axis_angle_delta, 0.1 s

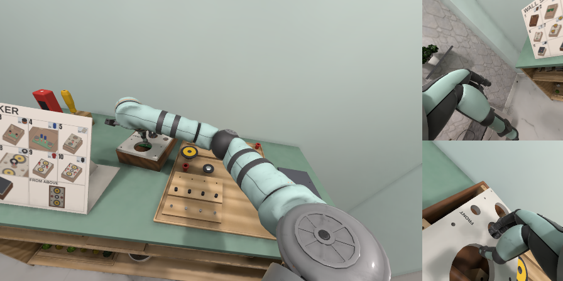R 664 -240 115, 1 0 -100, 62 -78 0, 21, tips 14 23 104, 18 56 105, 4 58 105. L 480 452 317, 14 3 -99, -97 -20 -14, 61, tips 13 11 103, 13 -89 104, 5 -37 63. Base. Head -43 29. Camera 184 -61 527, 51 -60 -62, -66 -73 16

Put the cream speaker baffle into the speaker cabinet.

right position: 0.7 -0.3 -0.1; rotation: -0.73 0.69 -0.03 0.6; gripper: 0.7; thumb: 0.3 2.6 -1.1; index: -0.1 -1.9 -0.7; middle: 0.0 -1.0 -0.4
left position: 0.0 0.0 0.0; rotation: -0.02 0.99 -0.10 0.1; gripper: 6.1; thumb: 0.0 0.0 0.0; index: 0.1 0.0 0.0; middle: 0.1 0.1 0.0
base: 0.0 0.0 0.0
head: 0.1 0.0
